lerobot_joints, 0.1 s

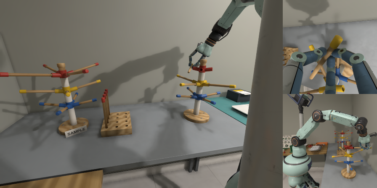R joints 24 38 64 36 65 87, 647 -149 300, 35 37 -86, -46 -73 -51, 10, tips 0 -16 147, 9 7 148, -8 7 147. Torso joints 285. Base. Camera -135 335 401, 93 -16 -33, -18 -98 -2
{"j1.pos": 23.6, "j2.pos": 38.2, "j3.pos": 63.7, "j4.pos": 35.5, "j5.pos": 64.5, "j6.pos": 86.9, "grip.pos": 7, "thumb_x.pos": 0.0, "thumb_y.pos": -15.8, "thumb_z.pos": 147.4, "index_x.pos": 9.2, "index_y.pos": 7.3, "index_z.pos": 147.6, "middle_x.pos": -8.1, "middle_y.pos": 7.5, "middle_z.pos": 147.5, "t1.pos": 285.1, "forward.pos": 0.0, "left.pos": 0.0, "turn_left.pos": 0.0}

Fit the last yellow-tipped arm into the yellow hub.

{"j1.pos": 25.4, "j2.pos": 39.4, "j3.pos": 60.3, "j4.pos": 22.5, "j5.pos": 65.5, "j6.pos": 104.7, "grip.pos": 0, "thumb_x.pos": 0.0, "thumb_y.pos": -8.1, "thumb_z.pos": 144.3, "index_x.pos": 8.7, "index_y.pos": 2.1, "index_z.pos": 146.2, "middle_x.pos": -8.2, "middle_y.pos": 4.7, "middle_z.pos": 146.8, "t1.pos": 285.1, "forward.pos": -0.2, "left.pos": 0.1, "turn_left.pos": 0.0}
